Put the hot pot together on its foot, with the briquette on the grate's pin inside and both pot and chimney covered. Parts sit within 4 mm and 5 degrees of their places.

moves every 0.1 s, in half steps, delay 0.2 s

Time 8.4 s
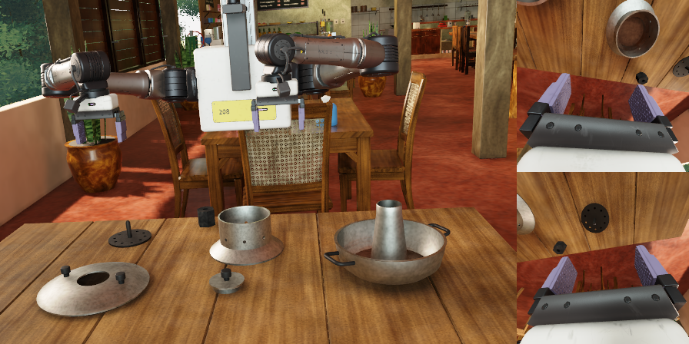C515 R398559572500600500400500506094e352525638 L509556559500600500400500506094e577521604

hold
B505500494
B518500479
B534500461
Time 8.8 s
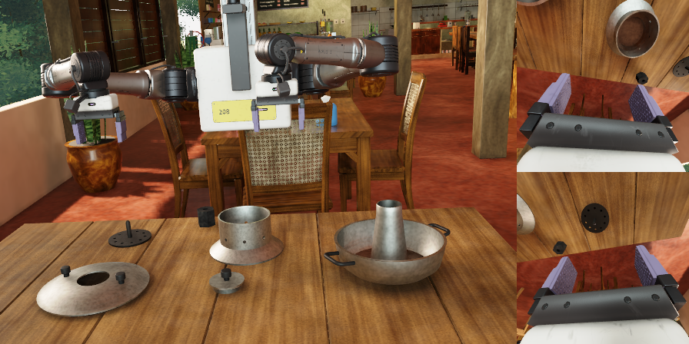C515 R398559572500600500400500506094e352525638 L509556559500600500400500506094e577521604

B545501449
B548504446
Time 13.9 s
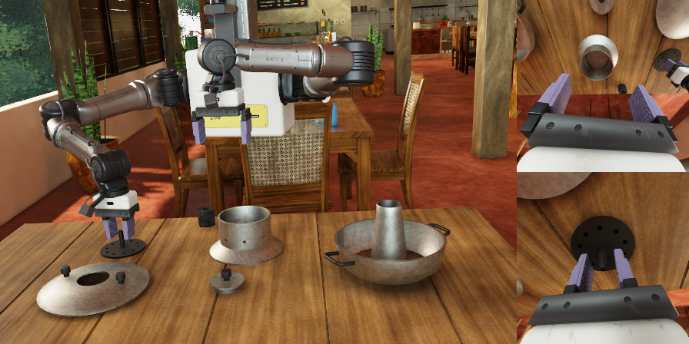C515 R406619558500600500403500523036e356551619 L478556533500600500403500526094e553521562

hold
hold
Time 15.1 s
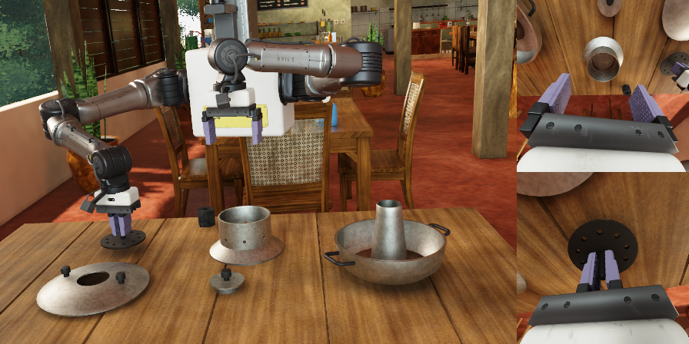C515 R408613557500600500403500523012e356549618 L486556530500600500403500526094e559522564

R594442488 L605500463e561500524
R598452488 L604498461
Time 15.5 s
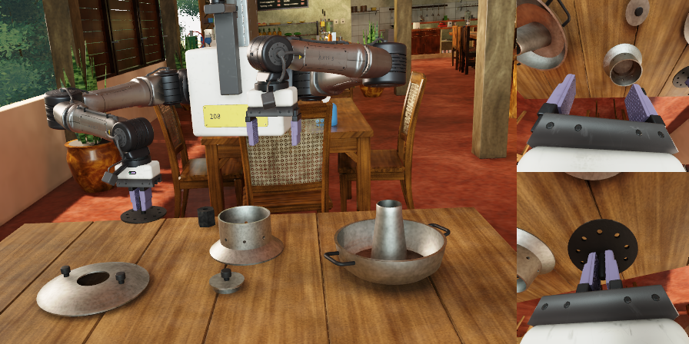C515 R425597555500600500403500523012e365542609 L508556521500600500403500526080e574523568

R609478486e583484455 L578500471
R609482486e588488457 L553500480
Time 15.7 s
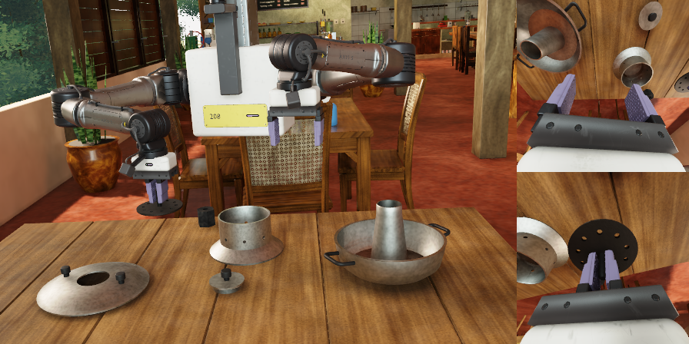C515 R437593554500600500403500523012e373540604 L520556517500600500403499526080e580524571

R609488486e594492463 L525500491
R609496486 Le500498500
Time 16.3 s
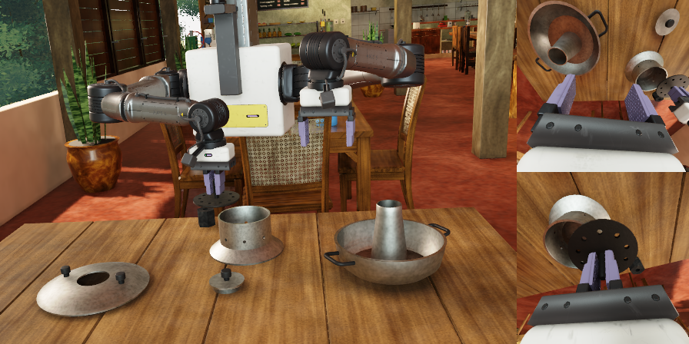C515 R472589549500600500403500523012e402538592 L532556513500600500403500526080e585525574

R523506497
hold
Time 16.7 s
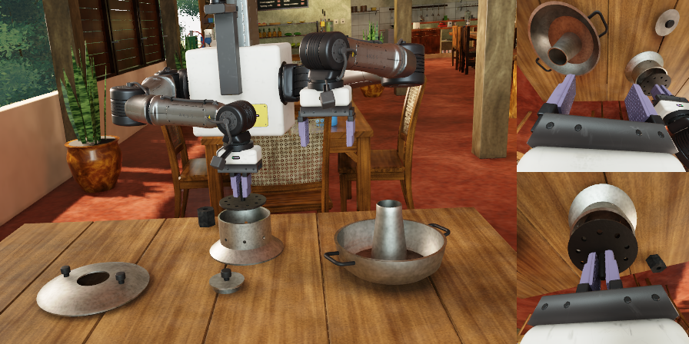C515 R485591548500600500403500523012e415540590 L532556513500600500403500526080e584525574

R500504500
R500520500
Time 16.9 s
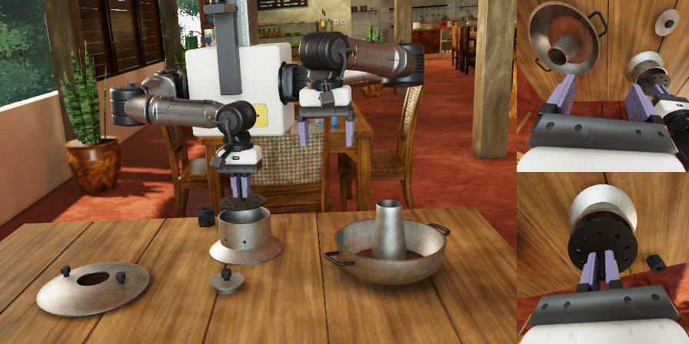C515 R485592548500600500403500523012e415540590 L532556513500600500403500526080e584525574

R502536499
R502544499
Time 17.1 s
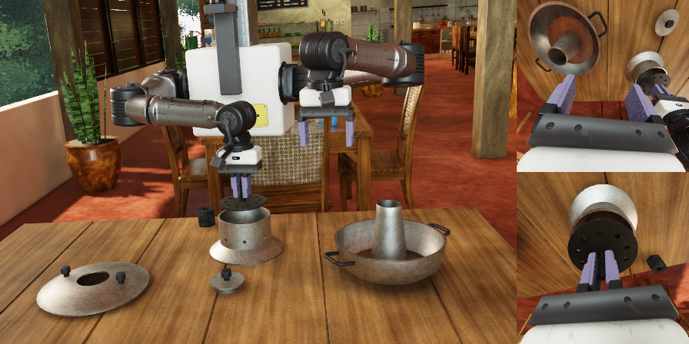C515 R485592548500600500403500523012e415540590 L532556513500600500403500526080e584525574

R502544499
R500558500
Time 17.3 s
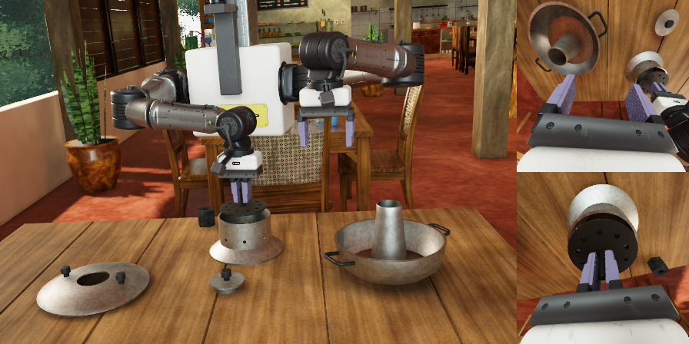C515 R485596548500600500403500523012e415543590 L532556513500600500403500526080e584525574

R498568501e504532503
R500560500
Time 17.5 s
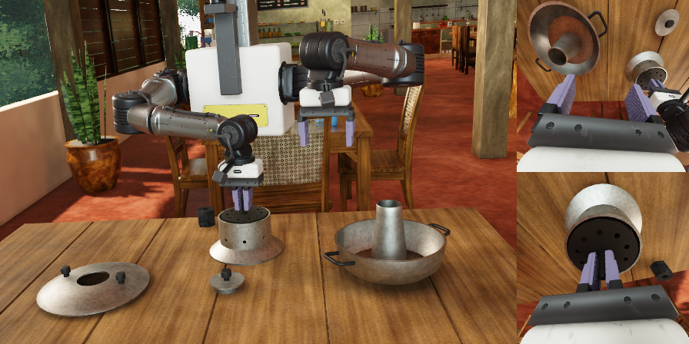C515 R485601548500600500403500523012e416546590 L532556513500600500403500526080e584525574

R500540500
R499520498
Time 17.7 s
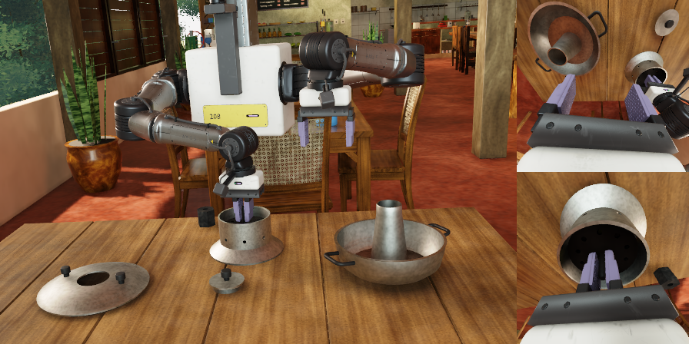C515 R485608548500600500403500523012e416549590 L532556513500600500403500526080e584525574

hold
hold
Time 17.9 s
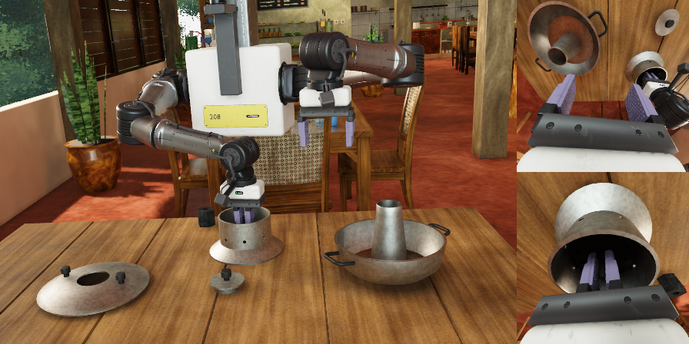C515 R485613548500600500403500523012e417552590 L532556513500600500403500526080e584525574

hold
R500502500500500500518
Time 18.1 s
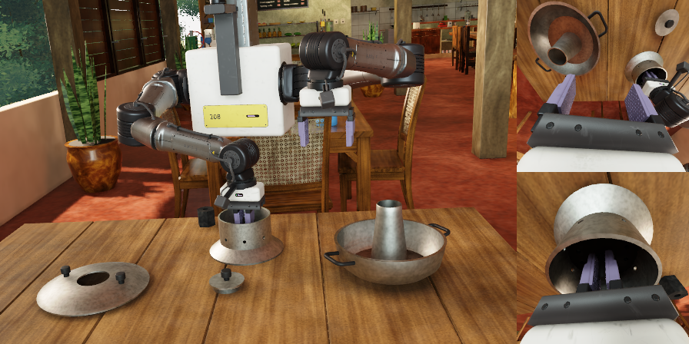C515 R485614548500600500403500523012e417552590 L532556513500600500403500526080e584525574

hold
hold
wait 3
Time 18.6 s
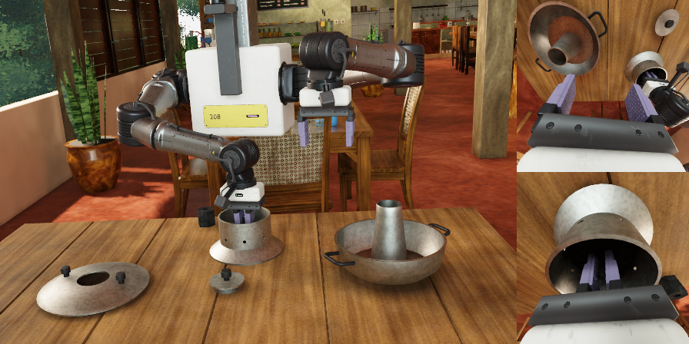C515 R485614548500600500403500523012e417552590 L532556513500600500403500526080e584525574

hold
hold
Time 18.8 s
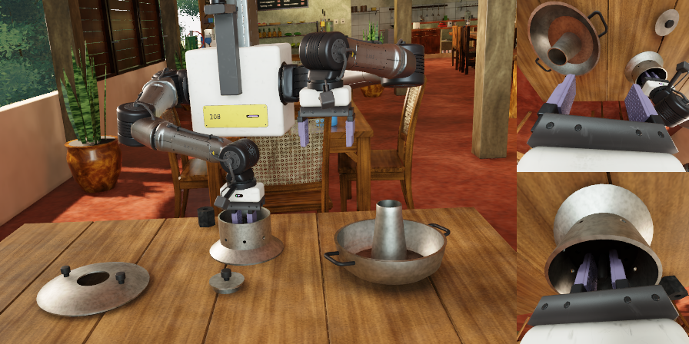C515 R485614548500600500403500523027e417552590 L532556513500600500403500526080e584525574

R500490500 L507506501
R500472500 L520518498500502500500
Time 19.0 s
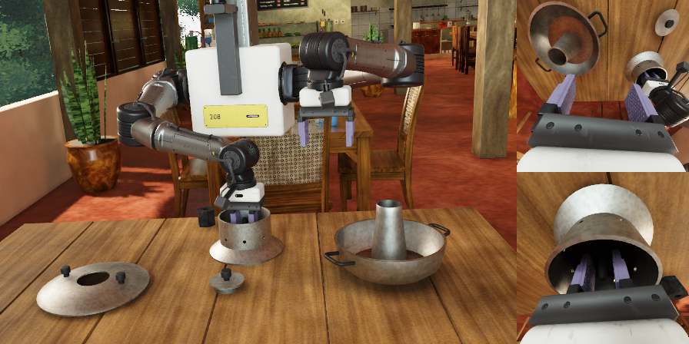C515 R485614548500600500403500523030e417552590 L532556513500600500403500526080e584525574

R499450503500500500536 L539538497500510500500
R497430504500502500500 L557556496500518500500
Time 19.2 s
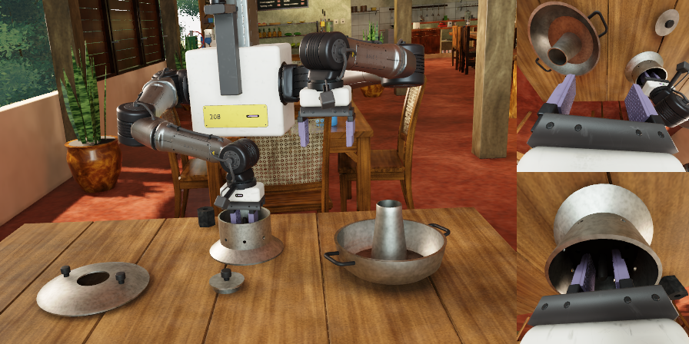C515 R485613548500600500403500523030e417552590 L532556513500600500403500526080e585525574

R490424515500506500500 L571566496500522500500
R476434536500512500500e455452502 L576570497500524500500
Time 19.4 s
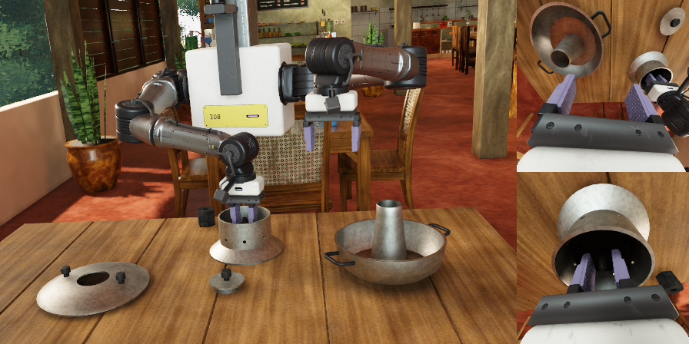C515 R485608548500600500403500523030e416549590 L536560513500600500404500529080e587527575

R462454560500520500500e435460506 L576572497500526500500e537524526
R449476578501526502500 L573572497500526500500
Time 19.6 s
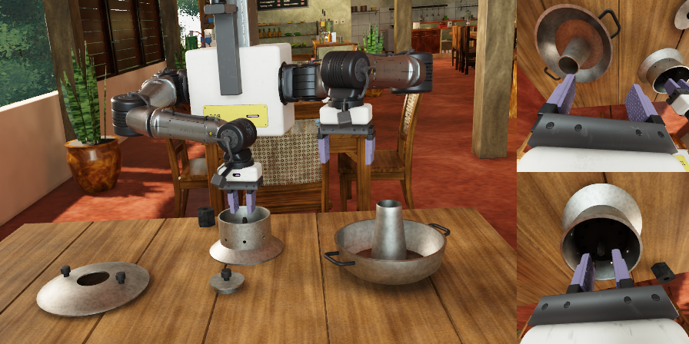C515 R484600549500600500403500525034e413545590 L544567512500600500407500537080e592531577

R444500585503530501500 L563560495500520500500
R443524588502530499500 L546546497499512498500
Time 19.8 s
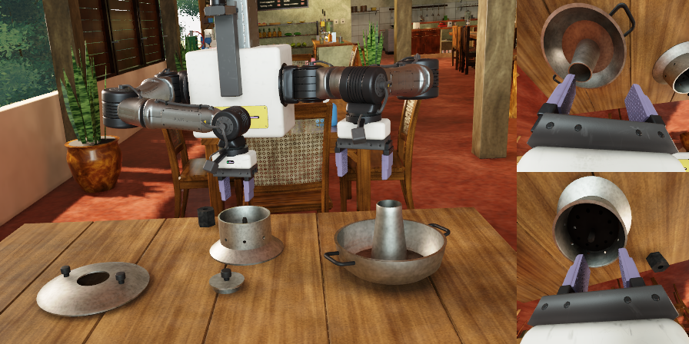C515 R480594555500600499405501532052e407540591 L552575512500600500411500546080e596534580

R444538585502530499500 L527524499
R445548582503530501500 L511510499
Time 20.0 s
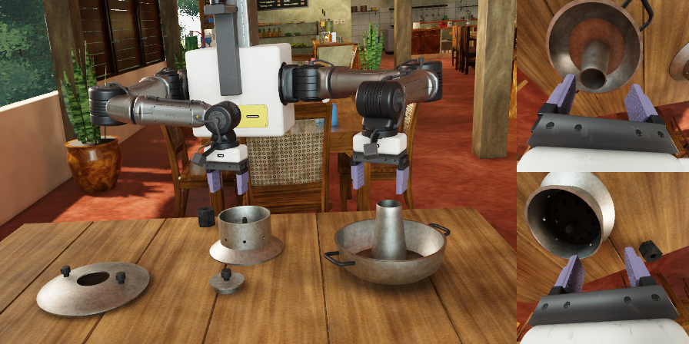C515 R474594564500600499409500542066e398540593 L559582511500600501415499553080e599536583

R450554580503530501500 L502502499500500500500
R453556576500528500500
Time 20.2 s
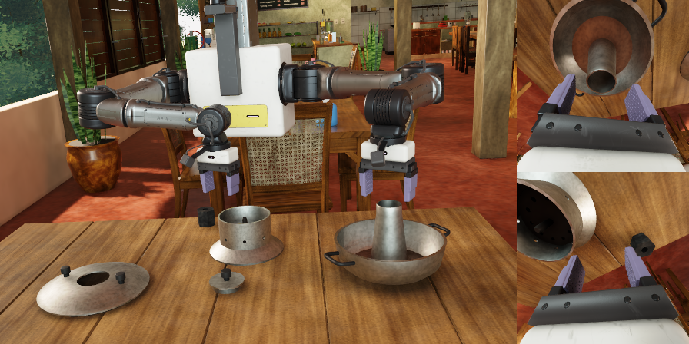C515 R468597573500600499414501552066e390542595 L562585511500600500417500555080e600538584

R459550563500522500500
R470538546502512499500
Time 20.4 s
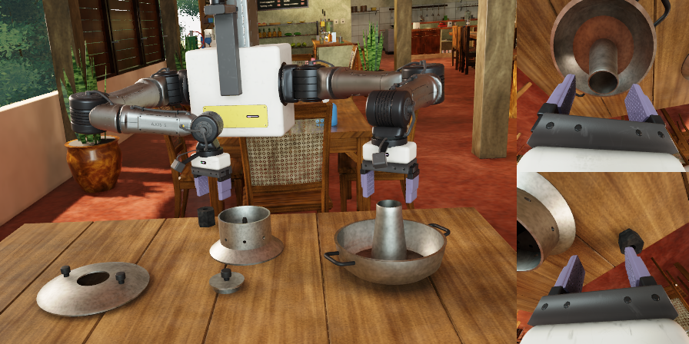C515 R463603582500600500421500561066e383545598 L563585511500600500417500555080e600538584

R483522527
R492510511
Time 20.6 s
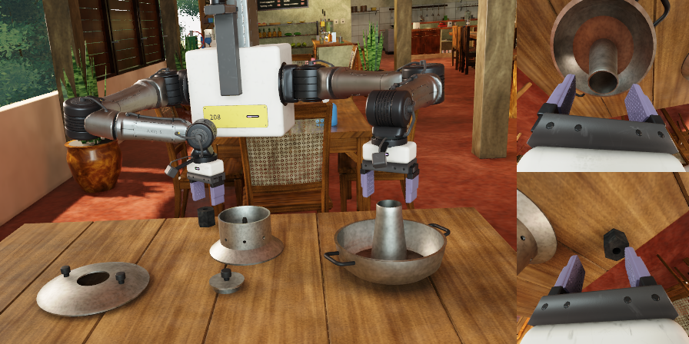C515 R458609589500600499427501568066e378549601 L563585511500600500417500555080e600538584

R499502503501500502500
hold
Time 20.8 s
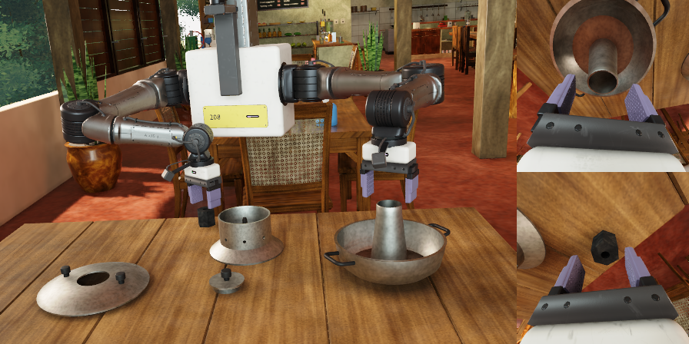C515 R456611592501600500428501569066e376551603 L563585511500600500417500555080e600538584

hold
R499512498500502500500
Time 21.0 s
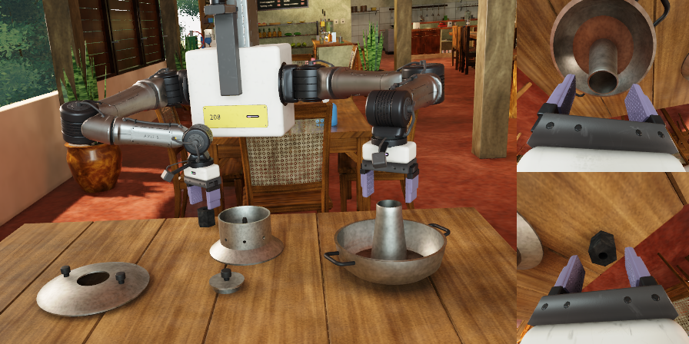C515 R456612593500600500428500569066e376551603 L563585511500600500417500555080e600538584

R499524498e504508500
R500538500500502500500
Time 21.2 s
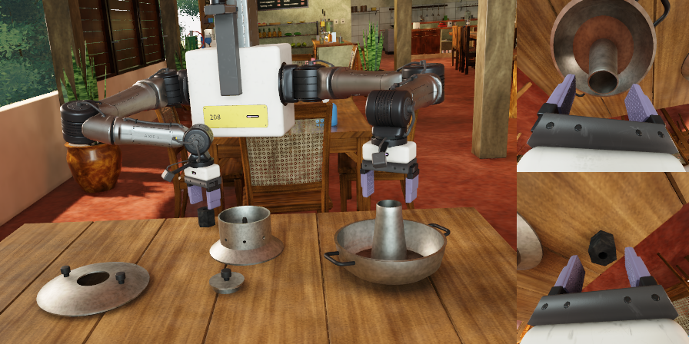C515 R456612593500600500428500569066e376551603 L563585511500600500417500555080e600538584

R500544500500502500460
R500538500500502500460
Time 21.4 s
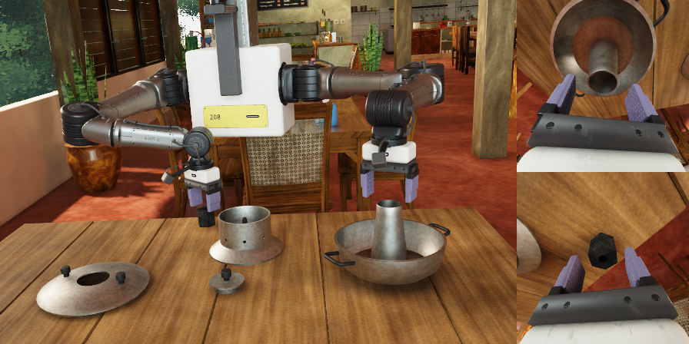C515 R456614593500600500429500570066e376552603 L563585511500600500417500555080e600537584

R500526500498500501460
R500514500
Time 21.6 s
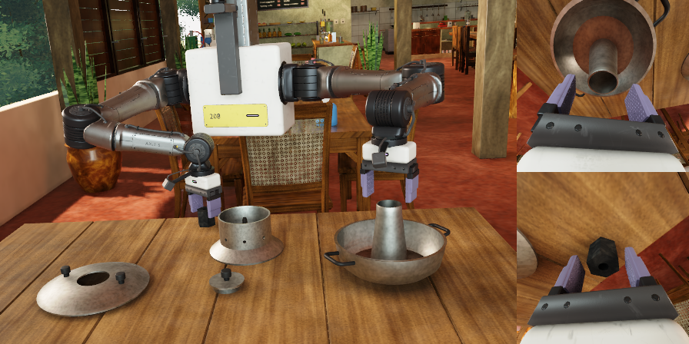C515 R456619593500600500429500571066e377555603 L563585511500600500417500555080e600537584

R500504500500500500460
R500500500500500500460
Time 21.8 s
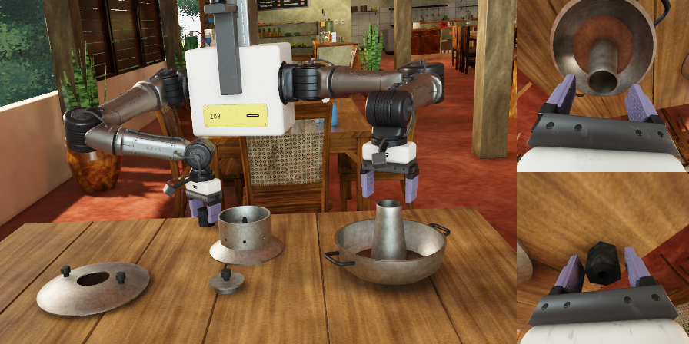C515 R456622593500600500429500571062e377557603 L563585511500600500417500555080e600537584

R500500500500500500460
R500500500500500500490
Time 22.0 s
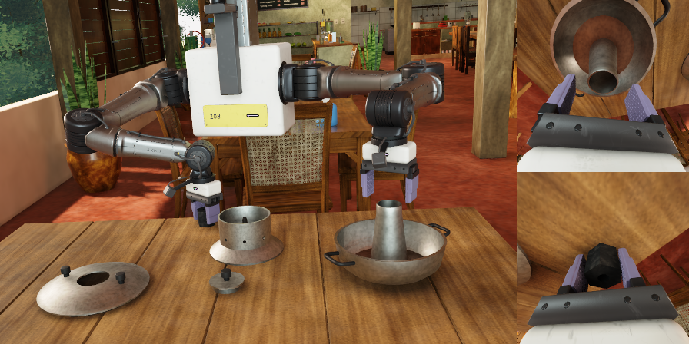C515 R456623593500600500429500571044e377557603 L563585511500600500417500555080e600537584

R500500500500500500490
R500500500500500500490
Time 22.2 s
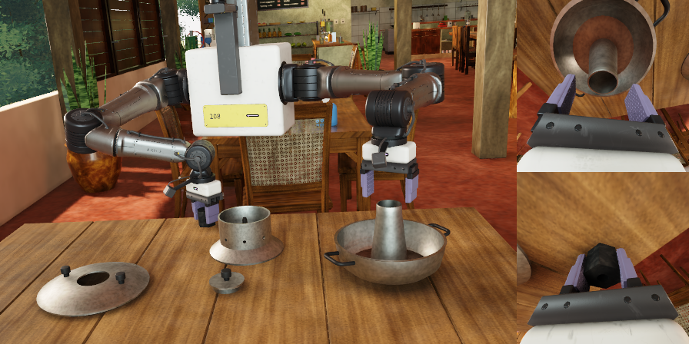C515 R456623593500600500429500571043e377557603 L563585511500600500417500555080e600537584

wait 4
R500478500
R503454496
R510430481500496500500
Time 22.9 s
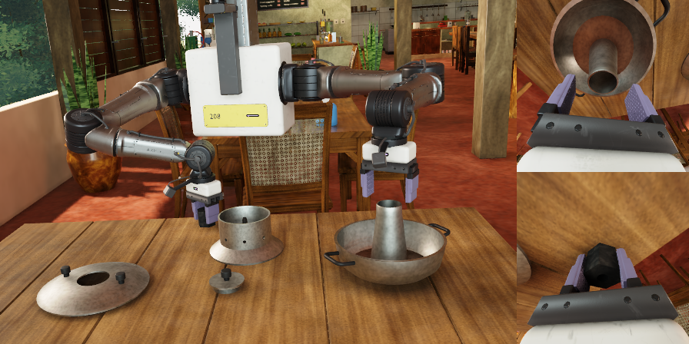C515 R456622593500600500429500571043e377557603 L563585511500600500417500555080e600537584

R522414465500492500500e515442482
R535412447500490500500e531438477 L502500499
